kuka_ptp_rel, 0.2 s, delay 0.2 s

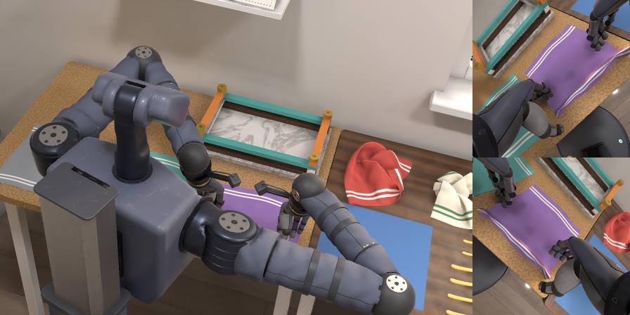R joints 78 81 -80 143 -99 75 -143, 319 -243 833, -35 -9 -93, 83 43 -36, 63, tips 15 8 124, 21 86 126, 4 86 125, -13 86 122, -27 88 110. L joints 97 5 -97 131 76 -88 131, 268 -55 834, -35 -9 -93, -93 -4 35, 63, tips 15 -8 124, 21 -86 126, 4 -86 125, -12 -87 122, -27 -89 109. Torso joints 561. Base. Camera -729 -630 2144, 65 33 -69, 52 -85 8

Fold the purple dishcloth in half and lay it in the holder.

R: PTP_REL {A1 0.44, A2 0.27, A3 1.00, A4 -0.32, A5 -0.50, A6 -1.42, A7 -0.45}
R: GRIP(63.9)
L: PTP_REL {A1 1.64, A2 -0.24, A3 -0.01, A4 0.08, A5 -0.76, A6 -1.47, A7 0.03}
L: GRIP(64.5)
